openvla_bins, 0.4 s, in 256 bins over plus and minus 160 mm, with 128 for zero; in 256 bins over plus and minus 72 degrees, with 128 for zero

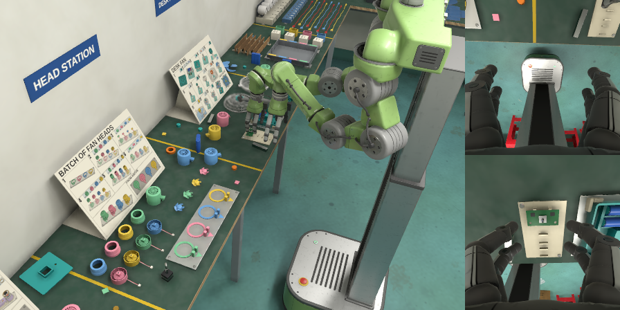R 103 -138 1944, -3 77 64, 38 -58 72, 69, tips 19 -42 147, 18 43 147, -18 42 147, -18 -42 146. L 173 -102 1671, -3 77 64, 37 -59 72, 126, tips 18 74 147, 18 -74 147, -18 -74 147, -18 74 147. Base. Camera 1197, 3 -77 -64

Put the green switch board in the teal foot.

129 152 147 128 128 128 141 128 128 128 128 128 128 128 128 128 128 128 128 128 128 128 128 128 128 255 128 128 128 128 128 128 128 128 128 128 128 128 128 128 128
